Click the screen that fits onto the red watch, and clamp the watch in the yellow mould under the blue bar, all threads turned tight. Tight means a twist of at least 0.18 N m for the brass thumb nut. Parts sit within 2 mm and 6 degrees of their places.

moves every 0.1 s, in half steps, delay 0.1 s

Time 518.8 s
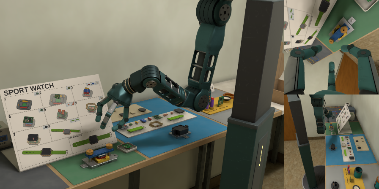C518 R473632559456588481572522434059t500462652i533519652m467519652e558616594

hold
hold
R500500500501500502500
hold
hold
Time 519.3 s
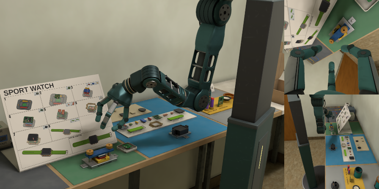C518 R473632559455587481572522434059t500462652i533519652m467519652e558616594

hold
hold
hold
R500502500
hold
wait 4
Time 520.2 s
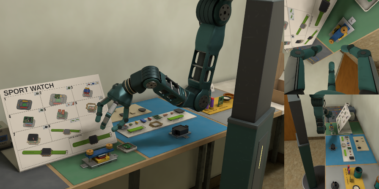C518 R473633559455587481572522434059t500462652i533519652m467519652e558616594

hold
hold
hold
hold
hold
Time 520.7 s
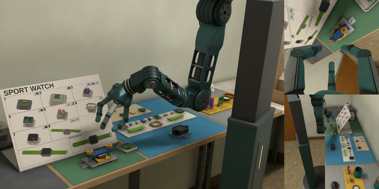C518 R473633559455587481572522434059t500462652i533519652m467519652e558616594

done
